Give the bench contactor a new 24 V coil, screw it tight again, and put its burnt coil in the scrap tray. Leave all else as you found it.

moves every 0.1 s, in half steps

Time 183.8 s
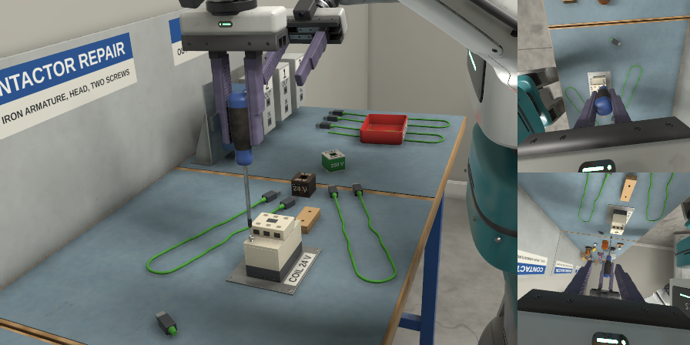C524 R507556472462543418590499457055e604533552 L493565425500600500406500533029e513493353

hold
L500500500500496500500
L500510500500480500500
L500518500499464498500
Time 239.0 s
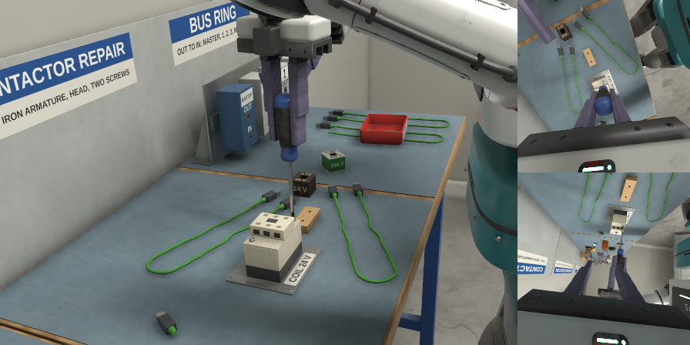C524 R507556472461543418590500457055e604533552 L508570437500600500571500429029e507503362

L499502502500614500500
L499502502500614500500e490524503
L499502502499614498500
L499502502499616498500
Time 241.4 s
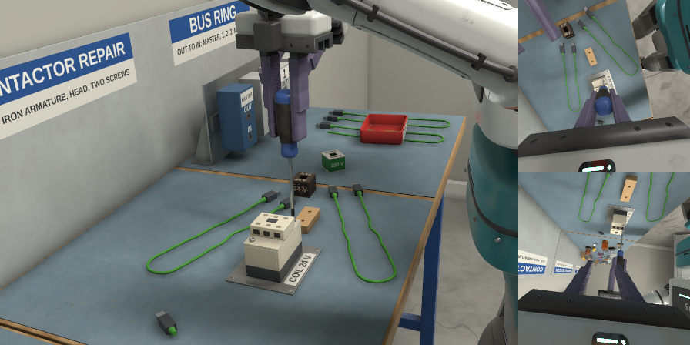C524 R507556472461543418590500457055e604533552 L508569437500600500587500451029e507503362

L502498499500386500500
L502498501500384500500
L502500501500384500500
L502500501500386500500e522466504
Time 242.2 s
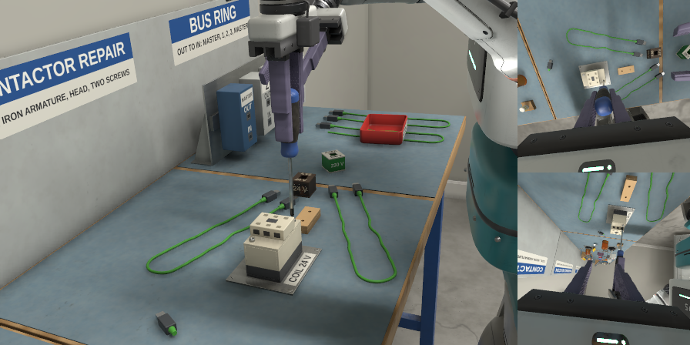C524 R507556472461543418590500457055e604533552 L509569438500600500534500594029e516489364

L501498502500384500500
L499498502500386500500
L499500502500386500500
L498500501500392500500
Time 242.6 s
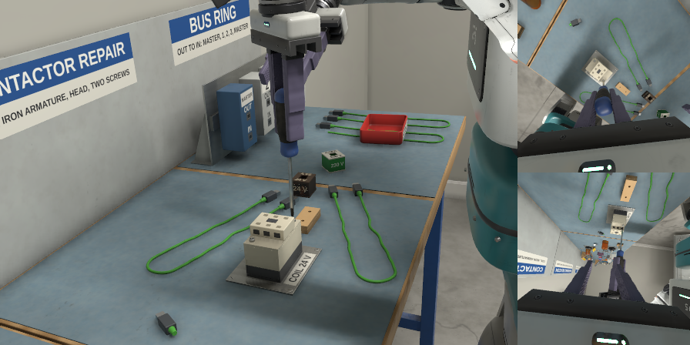C524 R507556472461543418590500457055e604533552 L509569438500600500450500587029e522482367

L500508500500434500500
L500514500500486500500
L500512500500544500500e489510497
L502504499500590500500
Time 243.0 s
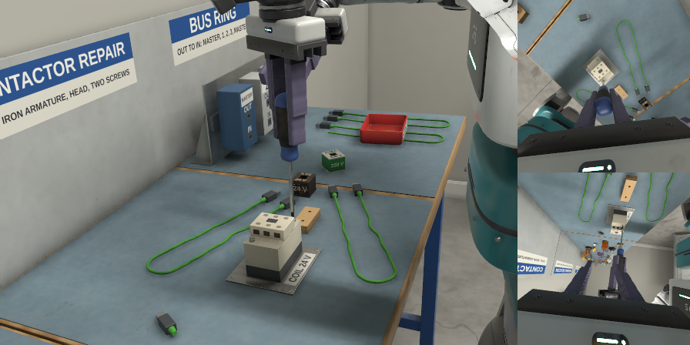C524 R507556472461543418590500457055e604533552 L509570438500600500454500589029e524481368

L501502498500612500500
L499502498500616500500
L499502496499616498500
L499502496500616500500
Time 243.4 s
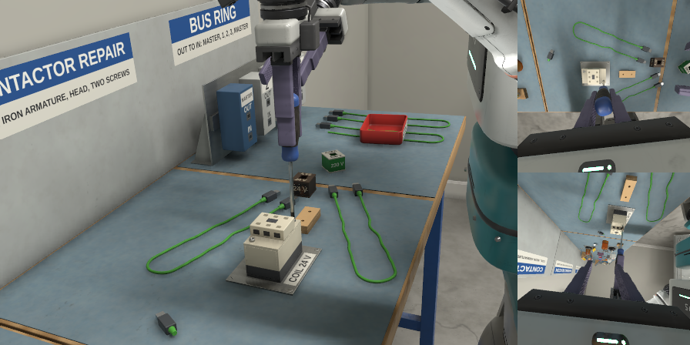C524 R507556472461543418590500457055e604533552 L509570438500600500538501593029e517488365

L499502496502616499500e475532487
L498502499500616500500
L498502499500616500500
L498502499500616500500
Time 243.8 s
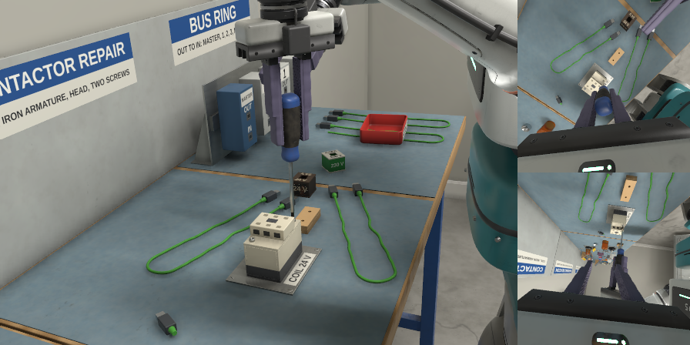C524 R507556472461543418590500457055e604533552 L509570437500600500595501530029e512495363

L498502499499616498500e480532496
L496502499499616498500
L498502501500614500500
L498502501500614500500e487528498
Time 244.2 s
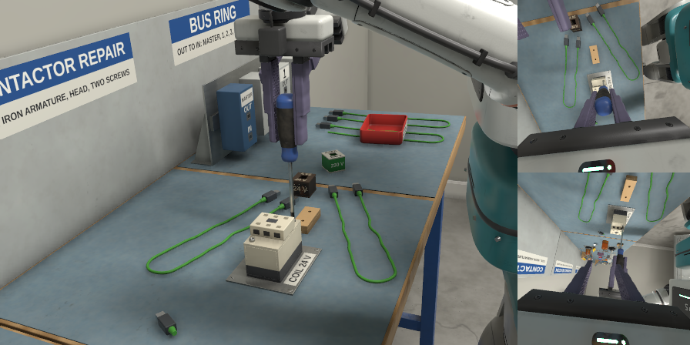C524 R507556472461543418590500457055e604533552 L509570437499600500585500447029e507502362

L498502501500616500500
L496502501499616498500
L497502503499614498500e489524504
L499502502500614500500
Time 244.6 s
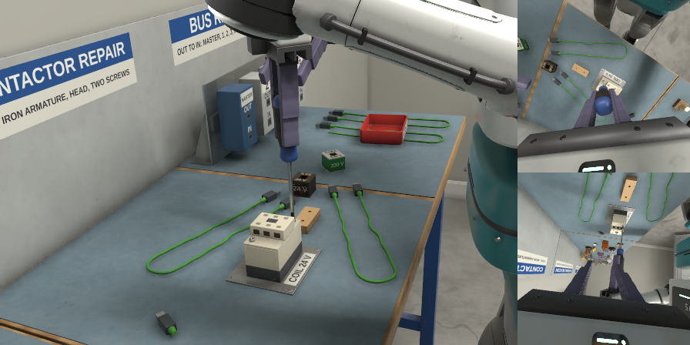C524 R507556472461543418590500457055e604533552 L508570437500600500514500401029e505508363

L501502502500616500500
L501502502500616500500
L501502502500614500500
L501502502500606500500e495518504
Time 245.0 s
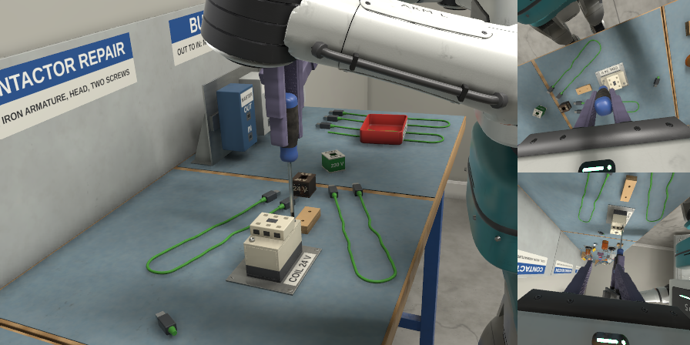C524 R507556472461543418590500457055e604533552 L508570438500600500434500425029e503513363

L501494502500568500500
L500488500500516500500
L500488500500454500500
L499494498500408500500
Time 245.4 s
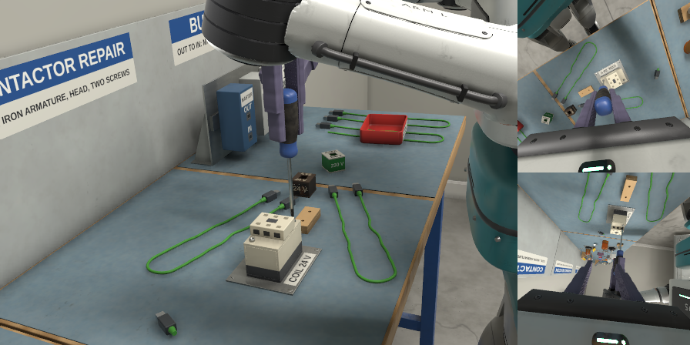C524 R507556472461543418590500457055e604533552 L508569438500600500438500421029e503513364

L499498498500390500500e509474495
L499500498500386500500
L501500498502386499500
L501500498502386499500
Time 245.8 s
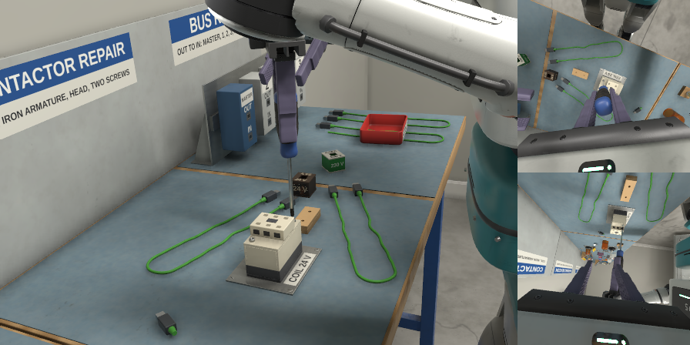C524 R507556472461543418590500457055e604533552 L508569437500600500519500402029e505508363

L501498498499384498500e511472496
L502498499500384500500
L502500499500386500500
L502500499500386500500e514472498
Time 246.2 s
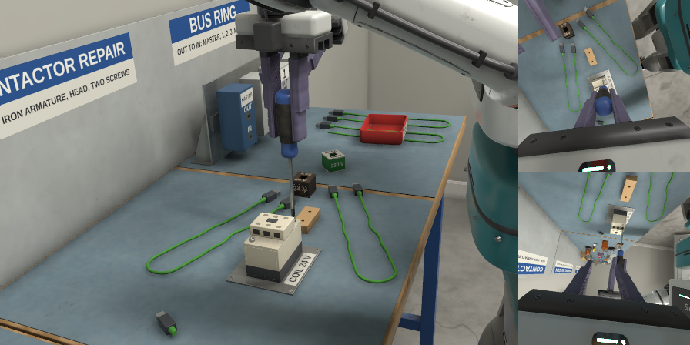C524 R507556472461543418590500457055e604533552 L508569437500600500587500451029e507502362

L502498499500384500500
L502498501500386500500
L502500501500386500500e520468502
L502500501501384502500
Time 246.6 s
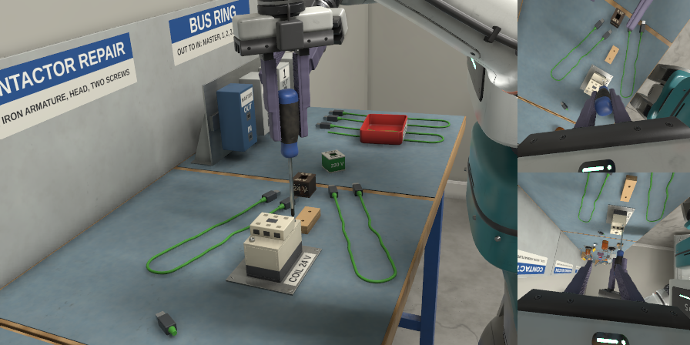C524 R507556472461543418590500457055e604533552 L509569437500600500594500535029e511496363

L502500501501384502500
L501500502500386500500
L501498502500386500500e528466508
L501498502500386500500
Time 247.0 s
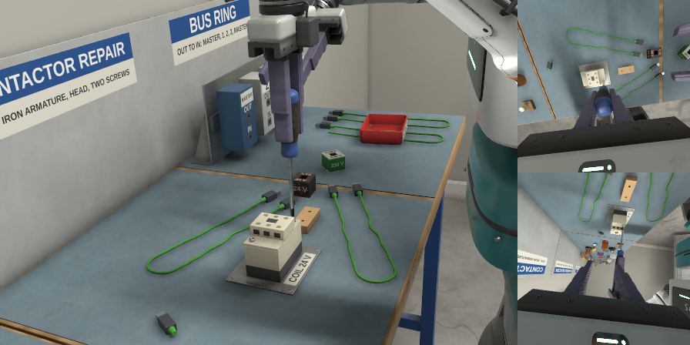C524 R507556472461543418590500457055e604533552 L509569438500600500534500594029e516489364

L501498502500386500500
L499500502500384500500
L498500501500384500500e536466516
L498500501500394500500
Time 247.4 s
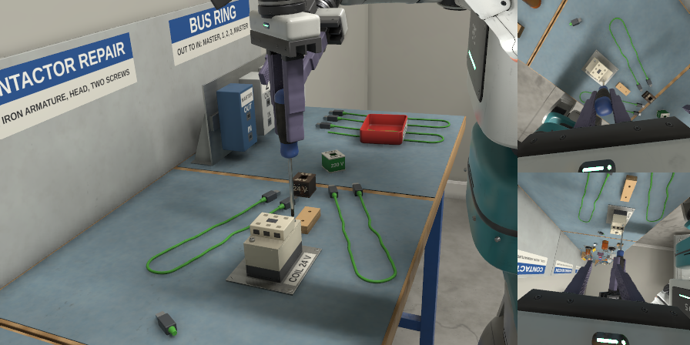C524 R507556472461543418590500457055e604533552 L509569438500600500450500587029e523482367

L499506502501434502500
L501514502
hold
L500504500500500500500
hold
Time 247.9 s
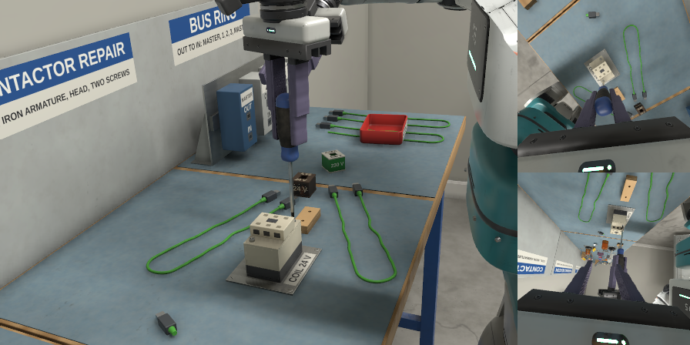C524 R507556472461543418590500457055e604533552 L509570438499600500434500575029e526480369

hold
L499502498499548498500
L499502498499596498500
L499502498500614500500
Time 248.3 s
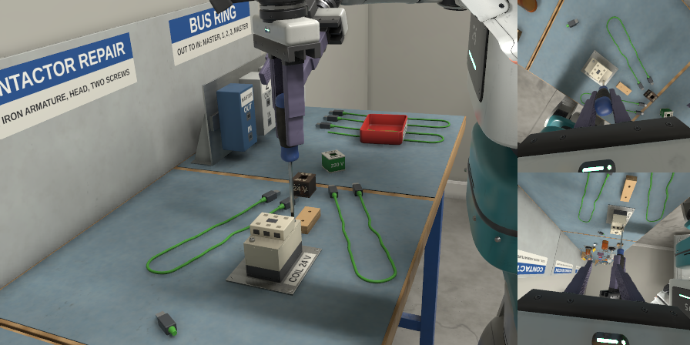C524 R507556472461543418590500457055e604533552 L509570438500600500474500596029e522483367

L501502498500616500500
L499502498500618500500e471532486
L499502496500618500500
L499502496500616500500
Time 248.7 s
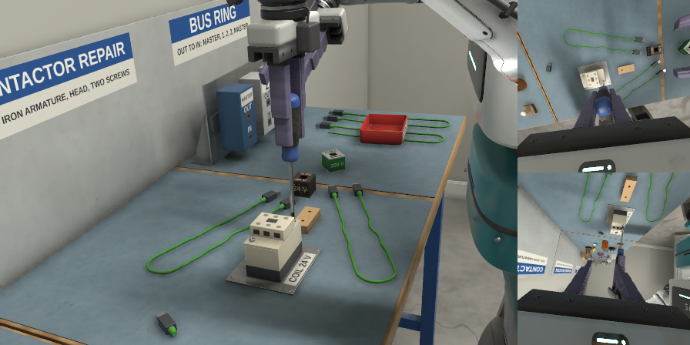C524 R507556472461543418590500457055e604533552 L509570438499600500557501582029e516490364

L497502497500616500500
L498502499499616498500e477532492
L498502499499616498500
L498502499500614500500
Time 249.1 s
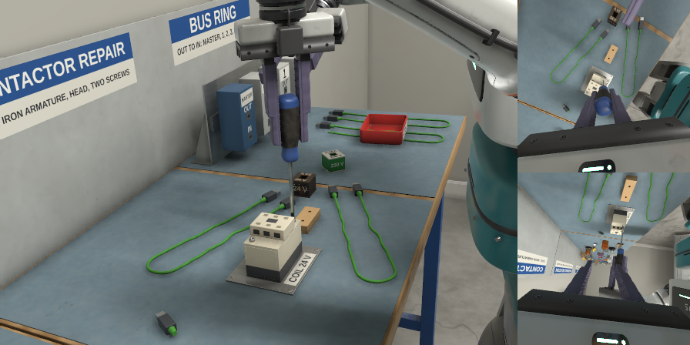C524 R507556472461543418590500457055e604533552 L509570437500600500600500509029e511497363

L498502499500614500500
L498502499500616500500e485528498
L496502501500616500500
L496502501500614500500
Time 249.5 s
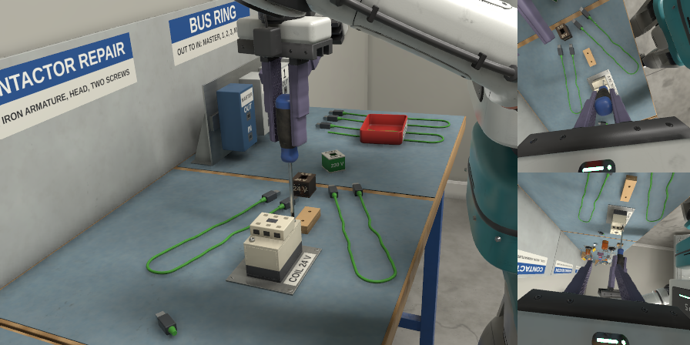C524 R507556472461543418590500457055e604533552 L508570437500600500571500429029e507503362

L496502501500614500500
L499502502500616500500e490524503
L499502502500616500500
L499502502500614500500
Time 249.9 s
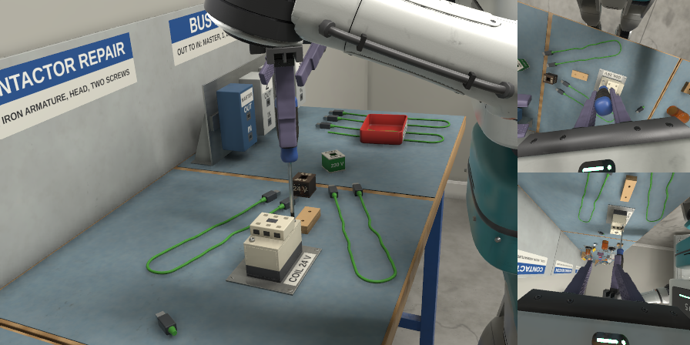C524 R507556472461543418590500457055e604533552 L508571437500600500492500400029e505509363

L499502502500614500500
L501502502500616500500e493518504
L501502502500608500500
L501494502500566500500
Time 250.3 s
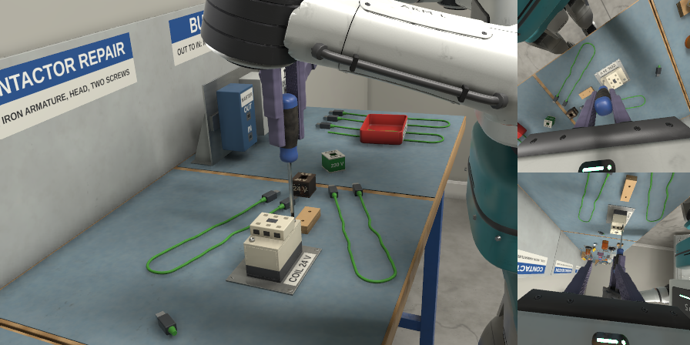C524 R507556472461543418590500457055e604533552 L508571438500600500423500436029e503513363

L501488502500516500500
L500488500500456500500
L499494498500408500500
L499498498500388500500e509474495
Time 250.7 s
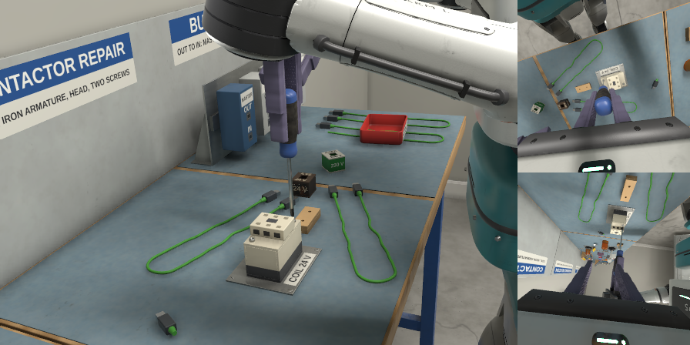C524 R507556472461543418590500457055e604533552 L508569438500600500456500410029e503512363

L501500498500386500500
L501500498500386500500
L501500498502384499500
L501498498502384499500e513472494
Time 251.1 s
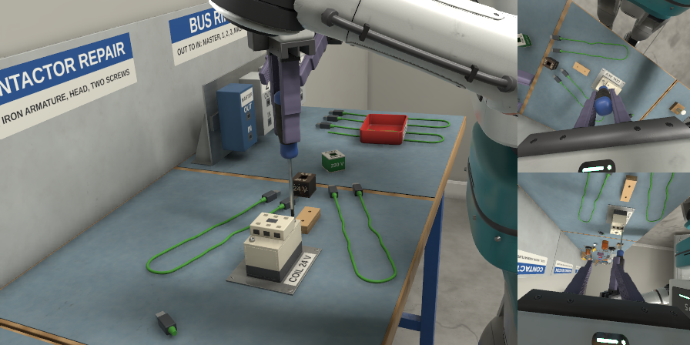C524 R507556472461543418590500457055e604533552 L508569437500600500540500408029e505507362

L502498499500386500500
L502498499500386500500
L502500499500386500500e514470498
L502500499502384499500
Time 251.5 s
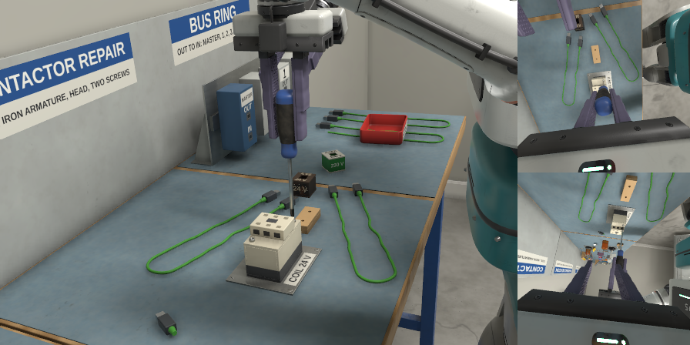C524 R507556472461543418590500457055e604533552 L508569437500600500596500471029e508500362

L502500501502384499500
L502500501500386500500e520468504
L502498501500386500500
L501498502500384500500
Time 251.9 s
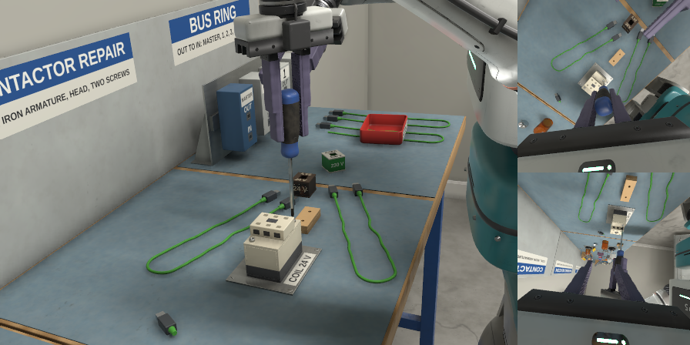C524 R507556472461543418590500457055e604533552 L509569437500600500584500555029e512493363

L501500502500384500500
L501500502500386500500e528466510
L501498502500386500500
L499498502500386500500
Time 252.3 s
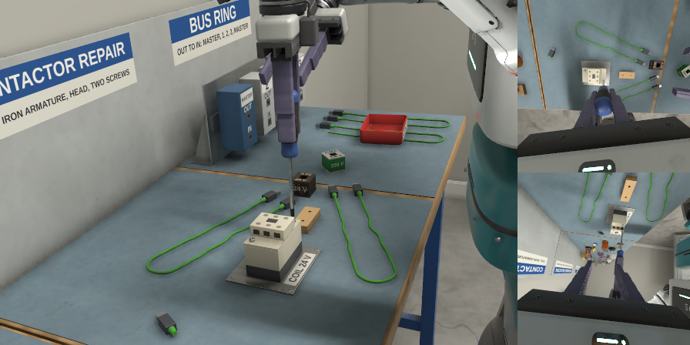C524 R507556472461543418590500457055e604533552 L509569438500600500512500599029e518487364

L499500502500386500500
L501500502500386500500e537466518
L500500500500392500500
L500506500500432500500
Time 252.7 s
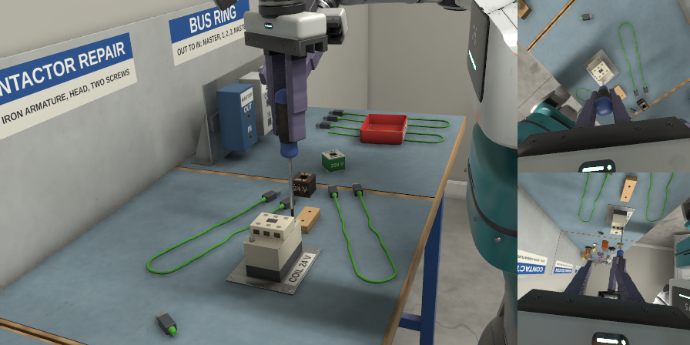C524 R507556472461543418590500457055e604533552 L509569438500600500437500578029e525480368

L500514500500484500500
L500512500500546500500
L501504498500592500500
L499502498500610500500
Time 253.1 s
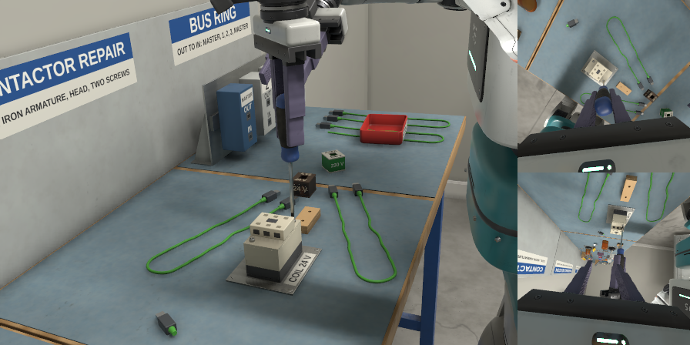C524 R507556472461543418590500457055e604533552 L509571438500600500474500596029e523482367

L499502498500614500500
L499502498500616500500e469532487
L499502498500616500500
L497502497500616500500
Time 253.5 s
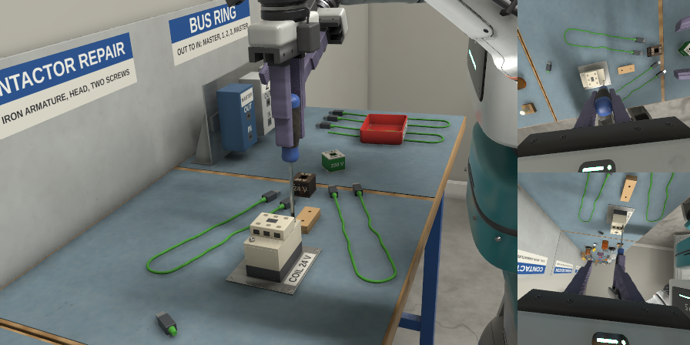C524 R507556472461543418590500457055e604533552 L509571438500600500556501583029e516489364

L497502497500616500500
L497502497500614500500e478532490
L498502499500614500500
L496502499500614500500
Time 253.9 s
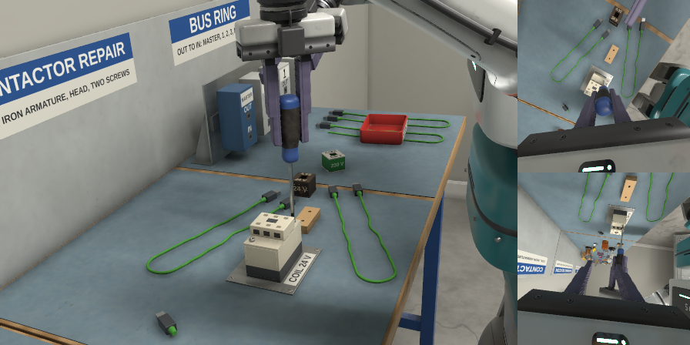C524 R507556472461543418590500457055e604533552 L509571437499600500599501511029e511496362

L496502499500614500500e482530497
L496502501500614500500
L498502501500614500500
L496502501500614500500e487526500
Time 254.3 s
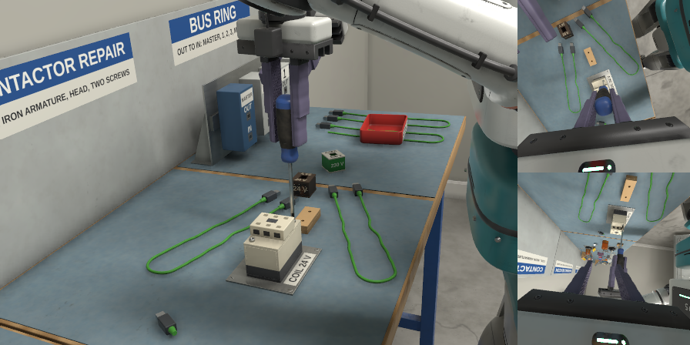C524 R507556472461543418590500457055e604533552 L508571437499600500573500432029e507503362

L496502501499614498500
L499502502499614498500
L499502502500616500500
L501502502500616500500e490524501
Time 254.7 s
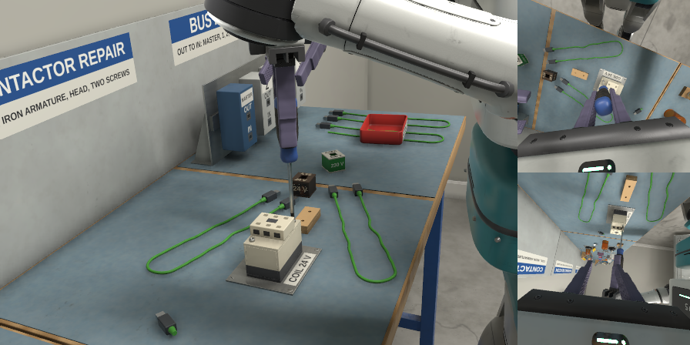C524 R507556472461543418590500457055e604533552 L508571438500600500498500400029e505509363

L501502502500614500500
L501502502500606500500
L501502502500592500500
L501502502500574500500e497512503
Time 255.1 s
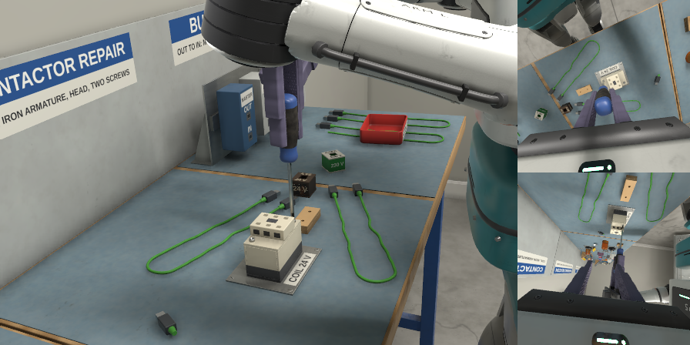C524 R507556472461543418590500457055e604533552 L508571438500600500434500425029e503513363

L501502502500556500500
L500502500500534500500
L500502500500516500500
hold
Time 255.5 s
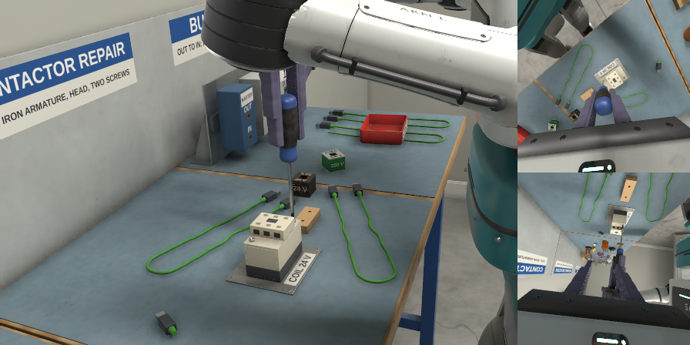C524 R507556472461543418590500457055e604533552 L508571438500600500422500438029e503514364

hold
L502502499500502500500
L502498499500496500500
L500480500500496500500
L499460502501494498500
